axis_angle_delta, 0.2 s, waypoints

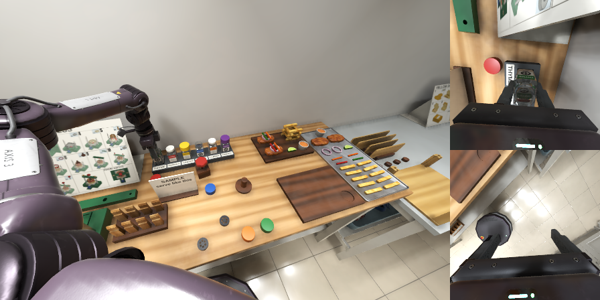R 362 -506 269, 0 0 -100, 0 -100 0, 110. L 494 522 98, 0 0 -100, 81 58 0, 43. Base. Head 20 44. Camera 131 28 617, 67 25 -70, 34 -94 0

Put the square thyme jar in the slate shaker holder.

right position: 0.0 0.0 0.0; rotation: 0.94 0.34 0.03 0.1
left position: 0.1 -0.1 -0.9; rotation: 0.57 -0.81 -0.13 0.1; gripper: 3.8
base: 0.0 0.0 0.0
